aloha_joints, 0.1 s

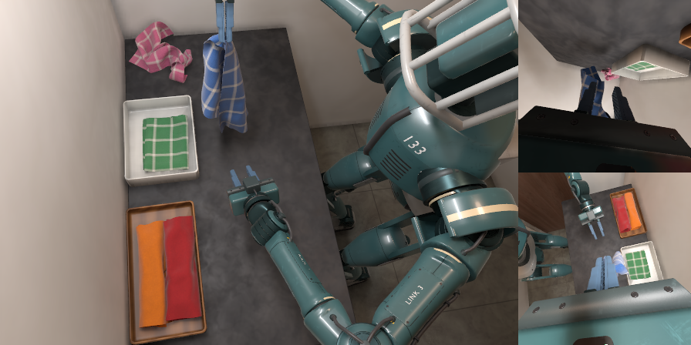R joints 100 49 -55 85 119 -105 -37, 452 -209 445, 6 57 -82, 100 -2 5, 3. L joints 95 38 -115 111 -56 9 138, 438 -33 158, 16 -86 -49, 99 17 1, 30. Torso joints 324. Camera 511 372 1063, -12 -40 -91, -99 15 6
[1.664, 0.662, -2.012, 1.940, -0.985, 0.165, 2.417, 0.27, 1.751, 0.853, -0.957, 1.481, 2.076, -1.840, -0.654, 0.03, 0.324]

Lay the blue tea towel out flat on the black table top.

[1.642, 0.650, -1.992, 1.928, -0.983, 0.165, 2.402, 0.27, 1.749, 0.846, -0.952, 1.479, 2.075, -1.847, -0.688, 0.05, 0.324]
